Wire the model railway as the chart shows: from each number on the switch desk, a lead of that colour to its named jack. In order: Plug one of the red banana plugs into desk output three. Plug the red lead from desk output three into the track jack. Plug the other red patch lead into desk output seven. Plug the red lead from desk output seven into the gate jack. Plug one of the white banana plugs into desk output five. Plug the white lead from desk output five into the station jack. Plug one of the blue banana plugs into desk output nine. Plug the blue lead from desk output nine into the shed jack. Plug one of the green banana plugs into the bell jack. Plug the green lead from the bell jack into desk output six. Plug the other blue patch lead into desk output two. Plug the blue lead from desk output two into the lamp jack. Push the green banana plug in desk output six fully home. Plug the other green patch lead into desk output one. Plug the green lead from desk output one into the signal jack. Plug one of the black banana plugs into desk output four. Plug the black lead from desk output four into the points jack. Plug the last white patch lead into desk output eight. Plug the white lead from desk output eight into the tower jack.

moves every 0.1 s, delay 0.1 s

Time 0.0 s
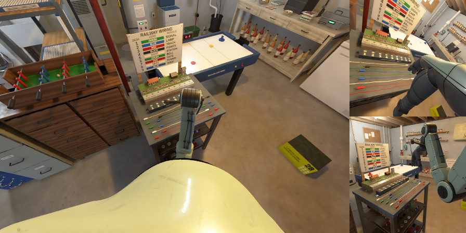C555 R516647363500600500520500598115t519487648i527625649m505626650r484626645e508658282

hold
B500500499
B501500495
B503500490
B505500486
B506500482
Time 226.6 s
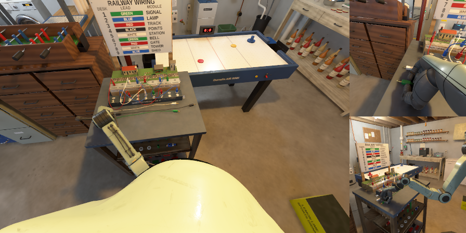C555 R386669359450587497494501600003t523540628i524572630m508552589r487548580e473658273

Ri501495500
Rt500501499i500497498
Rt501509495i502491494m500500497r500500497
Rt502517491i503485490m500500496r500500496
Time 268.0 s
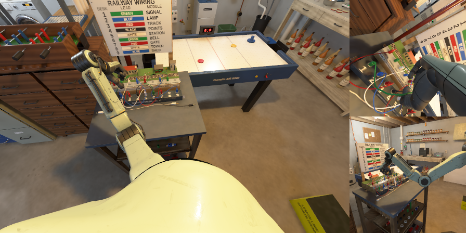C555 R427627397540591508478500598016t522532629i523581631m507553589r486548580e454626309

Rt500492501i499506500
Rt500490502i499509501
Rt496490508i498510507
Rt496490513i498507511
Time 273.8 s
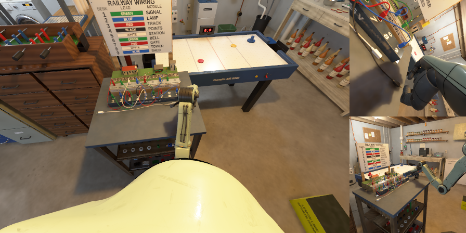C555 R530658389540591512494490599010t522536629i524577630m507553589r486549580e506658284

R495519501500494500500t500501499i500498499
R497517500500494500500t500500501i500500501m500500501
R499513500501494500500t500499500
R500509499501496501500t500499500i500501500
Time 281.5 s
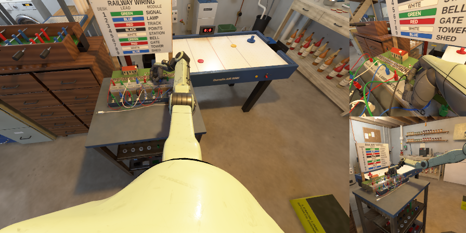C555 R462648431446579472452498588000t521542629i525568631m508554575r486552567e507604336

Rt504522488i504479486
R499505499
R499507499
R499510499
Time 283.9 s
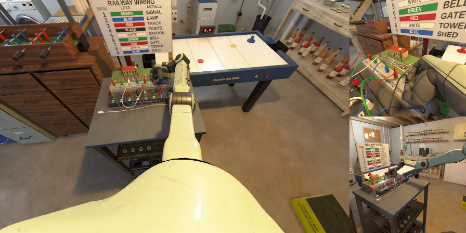C555 R462651431446580472452498588003t522540629i525572630m508552585r486549574e507604337

Rt500497499i498503500r501499506
Rr501500505
R501502501t500501500
R507497504500502499500i500499500
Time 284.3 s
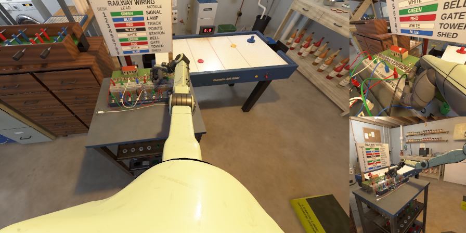C555 R462651431446580473452498588011t522535628i523578630m508552590r487547581e507605336

R514489506501503498500
R516476504501503498500r500501499
R515466500501503498500r499500497
R508468493501503498500
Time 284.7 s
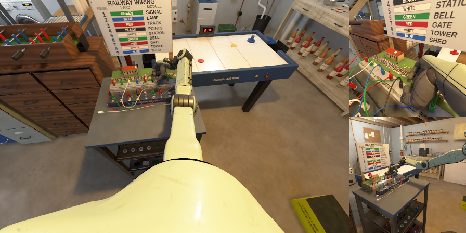C555 R468644432448582476456498590010t522536629i523577630m508553590r487549582e508606335

R498473487501502498500
R491478484501502498500
R483483481501502498500
R474491476501502498500
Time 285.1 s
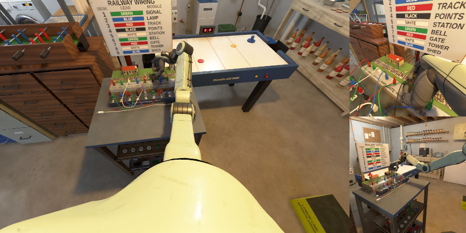C555 R468633428449584480460497592010t522536629i523577630m508553590r486548580e508614331

R466498472501502498500
R462503471501502497500
R460506471501503497500
R459507471501503498500
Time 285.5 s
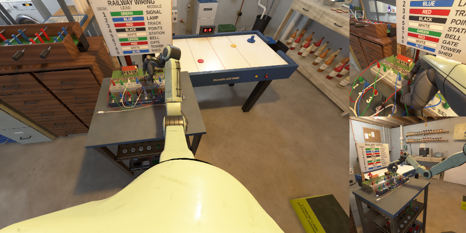C555 R452631415453587486464496593010t522536629i523577630m508553590r486548580e499626323

R460507470501503498500
R460507471501503497500
R460507471502503497500
R460507471502503497500
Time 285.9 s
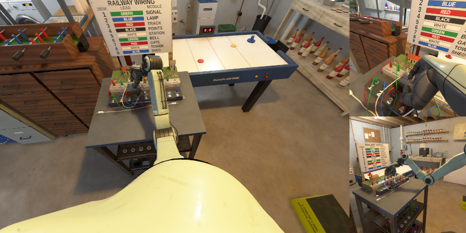C555 R434635402455589490470495595010t522536629i523577630m508553590r486548580e489636313

R461507471501503497500
R461506471501503497500
R461506471502503497500
R460506471502503497500
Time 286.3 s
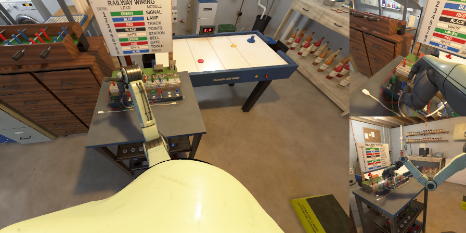C555 R417638390459591495475494597010t522536629i523577630m508553590r486548580e478643304

R461508471501503497500
R461509472502503498500
R463515476502503497500
R468525483502503497500
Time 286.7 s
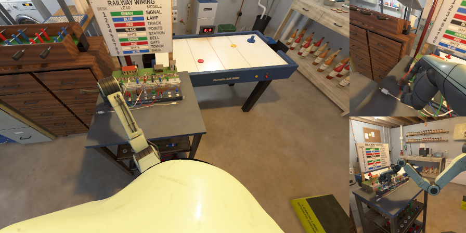C555 R399642377463593500479492598010t522536629i523577630m508553590r486548580e469646294

R476533492502503497500
R487536502502504497500
R496529507
R501515505501501500500
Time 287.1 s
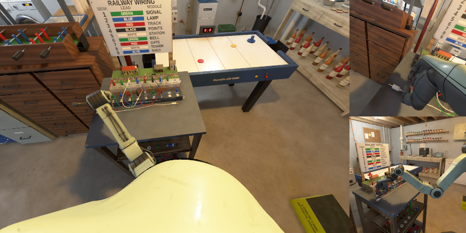C555 R391656375468595504484490598010t522536629i523577630m508553590r486548580e465649287

hold
hold
hold
R491507498
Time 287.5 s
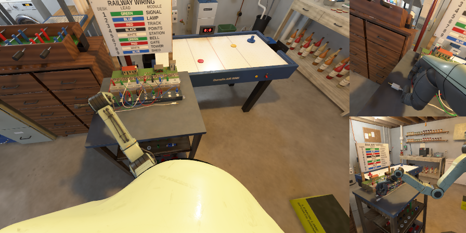C555 R391658376468595505485490598010t522536629i523577630m508553590r486548580e466650286

R483514497t500502499i500497499m500500499r500500499
R485518497t500501500i500499500m499500500r501500500
R491518498t500502499i500498499m500500499r500500499
R496516499t500499500i500500501m500500501r500501501
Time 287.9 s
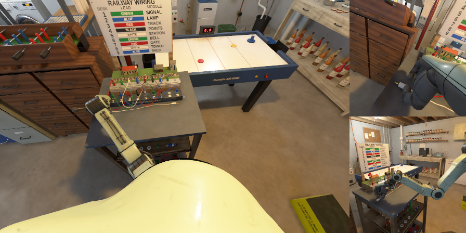C555 R385664375468595505485489598008t522537628i524576630m507552589r487548579e465649285

R499512500t500499500
R500506497500500500500
R501502493r500501502
R502500493r500500501
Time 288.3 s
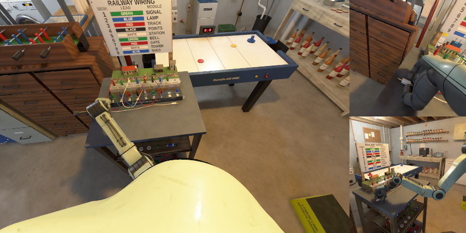C555 R385668374468595506485489598009t522537628i524576631m508552590r486549580e465651283

R501500496499501501500t500499501i500501500
R500501499496503506500r500500499
R500502502493505510500
R501503504492507512500
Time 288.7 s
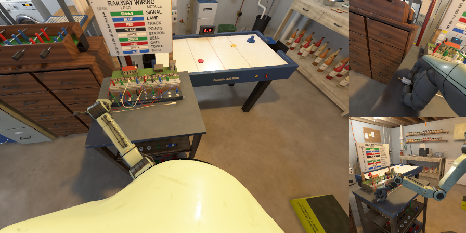C555 R385668372463593503489493599010t522536629i524577631m508552590r487549580e466652282

R500504504493507512500
R500503502496504508500
hold
Rt499499501
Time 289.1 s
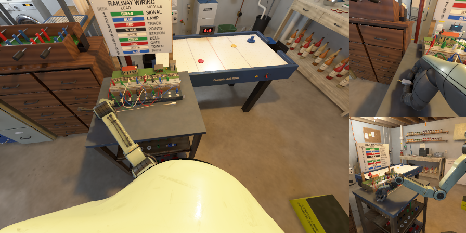C555 R384668373450587499497499600009t523536629i524577631m508552589r487549580e469653282

Rt499501500i500498499
Rt499505500i500495500
Rt500504500
Rt500503500i501495500
Ri501494500
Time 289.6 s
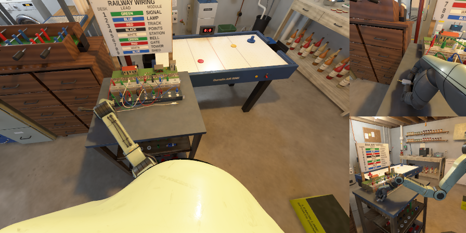C555 R384668373450587499497499600004t522539629i524573631m508552589r487549580e469653282

Rt500501500
Rt499503500i500495500
Rt500503498i501495497m500501500
Rt501512495i502488493m500500497r500500497
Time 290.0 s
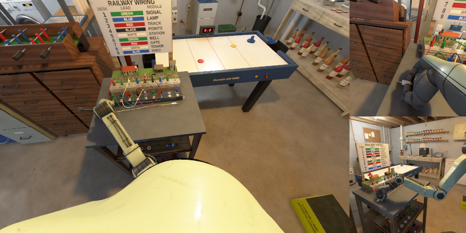C555 R384668373450587499497499600001t523540629i524568632m508552589r487549580e469653282

Rt502519490i504481488m500500496
Rt502521489i504480487m500500496r500500496
Rm500500496r500500497
Ri504480487m500500496r500500497
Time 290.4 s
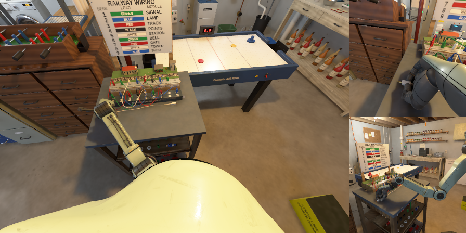C555 R384668373450587499497499600000t523541628i525567631m508552585r487549576e469653282

Rm500500496r500500497
Rm500500496r500501497
R500501499
R500498493m500501497r500501497
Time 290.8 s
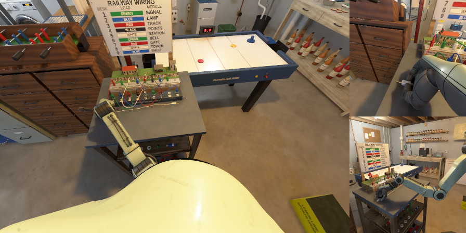C555 R384668373450586499497500600000t523541628i525567631m508552580r487549572e469653282

R500495485
R498491473t502517491i503483489m500501498r500501497
R497490463t501513494i502487492m500501497r500501497
R496492456t501510495i502489493
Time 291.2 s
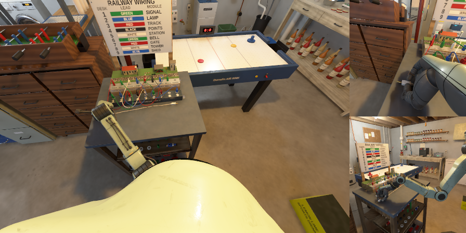C555 R384666366450586499497500600000t523542628i525567631m508553577r486550569e470654278

R495493452t502513494i503487492m500501499r500501499
R495494450t502515493i503485491
R495495450t502517491i503483489m500500501
R495496450t502518490i503481488
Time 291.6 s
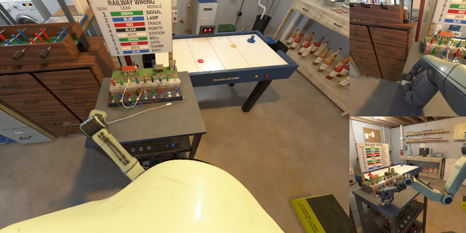C555 R382663348450586499497499600000t523542628i525567631m508554575r486552567e472659267

R495496450t503520489i503480486
R495496450
R494497450
R494497450
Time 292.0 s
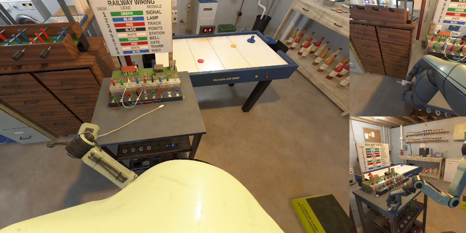C555 R380661323450586499498499600000t522542629i524567632m508554575r486552567e475662258

R494497451
R495498453
R498497461
R509493488
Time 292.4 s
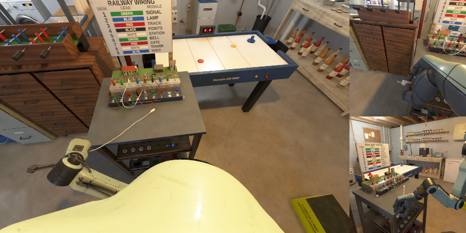C555 R377660302450586499497499600000t522542629i524567632m508554575r486552567e477663250

R522490516
R531489531t503519490i504481487
R535490535499499499500t503515492i504484490
R535491535501499495500t503517491i504482488
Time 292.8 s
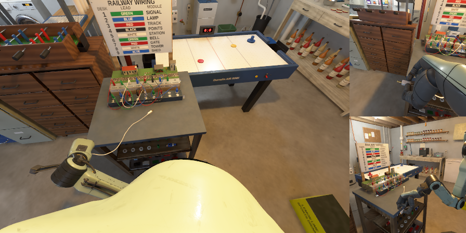C555 R386656304450586499497500600000t522542629i525567632m508554575r486552567e481664250

R535491535503499491500t503519489i504480486
R534490536505498487500t504520489i505479486
R534490536506497483500
R534491536507497482500
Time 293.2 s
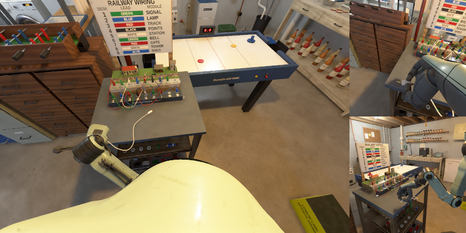C555 R402652321461592501494497600000t522542629i525567632m508554575r486552567e481663256

R534490536507498482500
R534490535506498482500
R534491535506497482500
R534491536507497482500
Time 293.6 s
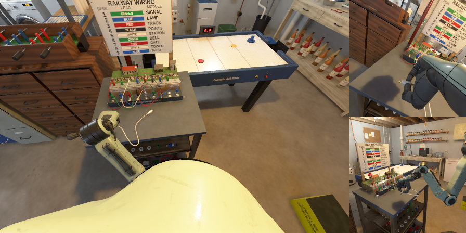C555 R419648337486599508488490599000t522542629i524567632m508554575r486552567e476661265

R534490536507498483500
R535490535507498483500
R534490535507497482500
R534491535507497482500
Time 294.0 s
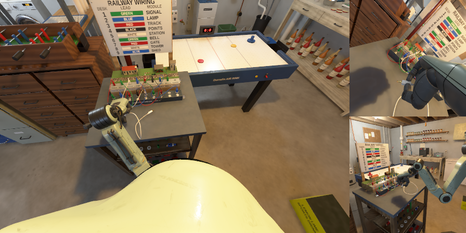C555 R436644353512598517480485597000t522542629i524567632m508554575r486552567e475658273

R534491536507497483500
R534491535507497483500
R534491535507498482500
R533491535507498482500
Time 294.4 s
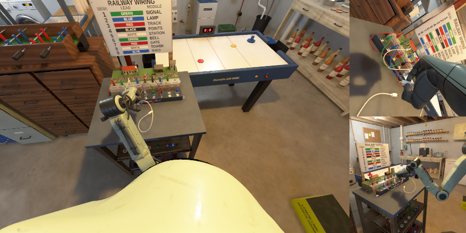C555 R452640369536589527471483594000t522542629i524567632m508554575r486552567e477656279

R533491535507497483500
R534492536507496483500
R534492536507497483500
R533491535507497483500
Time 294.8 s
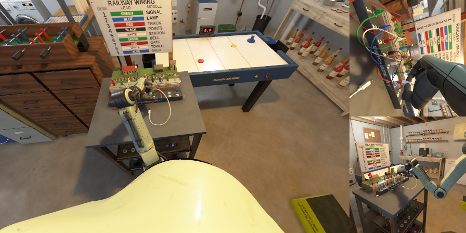C555 R469635386556574537462484591000t522542629i524567632m508554575r486552567e480655284

R533492535507497483500
R534497535506497485500
R532504534505497489500
R524519526504498494500
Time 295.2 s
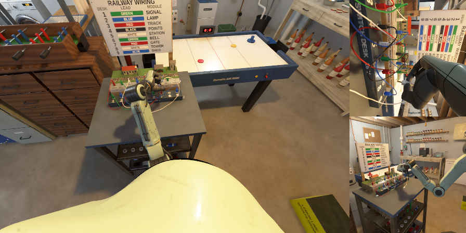C555 R485632402571555544455487588000t522542629i524567632m508554575r486552567e485654288

R515534516
R506535507
R500527502
R498516499t503520489i505480487
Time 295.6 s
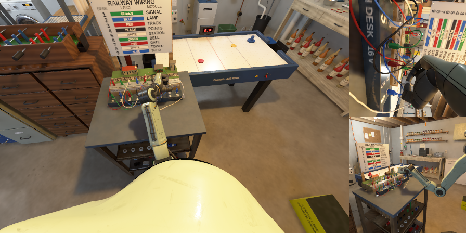C555 R493643410573550547454487588000t522542629i524567632m508554575r486552567e489656285

Rt502516492i504484490m500500499
R499501500t501512495i502487493m500501499r500501499
Rt501510495i502488493
Rr499500500
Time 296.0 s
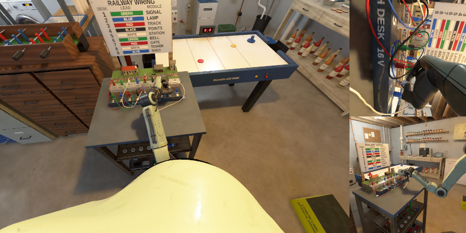C555 R493647410573549547453486587000t522542629i524567632m508554575r486552567e490657283

Rm500499501r500499501
hold
R499502500
R499504500
R499506500
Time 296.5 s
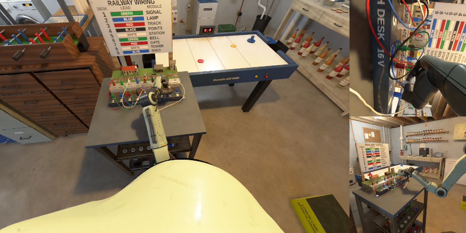C555 R493647410573550547453486587000t522542629i524567632m508554575r486552567e490657283

R499506500
R500505499
R500504499
R500503500
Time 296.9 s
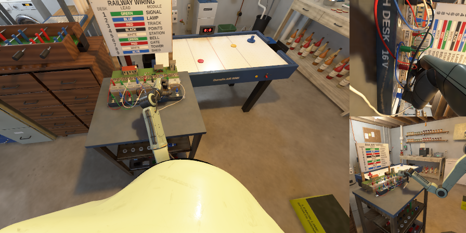C555 R492650410573550547453486587000t522542629i524567632m508554575r486552567e490658282

Rt502512495i503487493
Rt502514494i503485492
Rt502516492i503484490
Rt503517491i502482488
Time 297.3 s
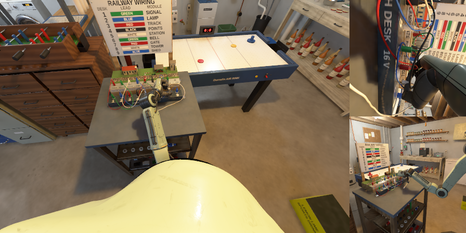C555 R492650410573549547453486587000t522542629i526567632m508554575r486552567e490658282

Rt503519490i502480487
R501502500500500499500t503521488i503478485
R501504500
R502507500
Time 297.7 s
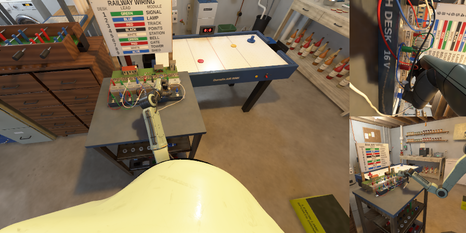C555 R492650410573549547453486587000t521542629i524567632m508554575r486552567e490658282

R502510499
R502512499
R502513498
R502515499
